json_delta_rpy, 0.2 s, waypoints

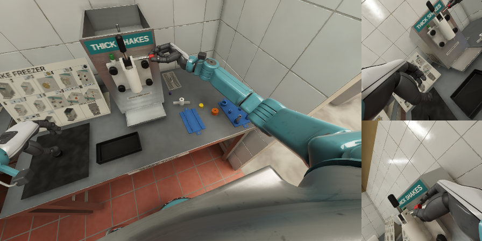R 637 -98 1063, 0 100 0, 96 0 27, 3, tips 16 33 124, 17 58 126, 6 45 62. L 449 278 969, 31 -5 -95, -94 16 -31, 36, tips 16 -21 124, 24 -72 125, 6 -72 125. Base. Camera 138 -25 1344, 53 -20 -82, -35 -94 0

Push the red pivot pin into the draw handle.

{"right": {"position": {"x": 0.6, "y": 4.1, "z": -0.1}, "rotation": {"roll": -0.5, "pitch": 0.2, "yaw": -0.5}, "grip": 0.00, "thumb": {"thumb_x": 2.3, "thumb_y": 16.8, "thumb_z": -5.3}, "index": {"index_x": 2.2, "index_y": -16.3, "index_z": -6.1}, "middle": {"middle_x": 0.0, "middle_y": 0.0, "middle_z": -0.1}}, "left": {"position": {"x": -0.1, "y": 0.1, "z": -0.2}, "thumb": {"thumb_x": 0.3, "thumb_y": 0.3, "thumb_z": 0.0}, "middle": {"middle_x": 0.0, "middle_y": -0.2, "middle_z": 0.0}}, "base": {"forward": 0.1, "left": -0.1, "turn_left": 0.0}}
